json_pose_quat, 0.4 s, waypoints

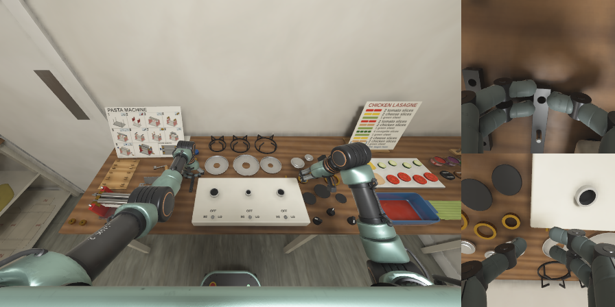R 489 -331 193, 30 3 -95, -12 99 0, 24, tips 0 -21 146, 12 20 147, -12 20 147. L 614 212 1, 0 5 -100, 0 -100 -5, 10, tips 0 17 128, 12 -10 131, -12 -10 131. Base. Head 0 49. Camera 131 -2 757, 65 0 -76, 0 -100 0
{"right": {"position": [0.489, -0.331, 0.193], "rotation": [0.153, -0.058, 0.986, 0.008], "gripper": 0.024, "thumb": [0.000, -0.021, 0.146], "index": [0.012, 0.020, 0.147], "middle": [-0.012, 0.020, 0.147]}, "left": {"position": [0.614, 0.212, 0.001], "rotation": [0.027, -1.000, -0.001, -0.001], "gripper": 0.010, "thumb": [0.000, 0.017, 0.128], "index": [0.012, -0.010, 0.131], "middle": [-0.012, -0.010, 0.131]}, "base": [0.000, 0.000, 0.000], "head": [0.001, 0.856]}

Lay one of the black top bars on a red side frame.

{"right": {"position": [0.489, -0.330, 0.193], "middle": [-0.012, 0.020, 0.146]}, "left": {"position": [0.589, 0.338, 0.079], "rotation": [-0.014, -0.993, -0.105, -0.042], "gripper": 0.000, "thumb": [0.000, -0.003, 0.115], "index": [0.012, 0.010, 0.118], "middle": [-0.012, 0.007, 0.119]}, "head": [0.002, 0.855]}
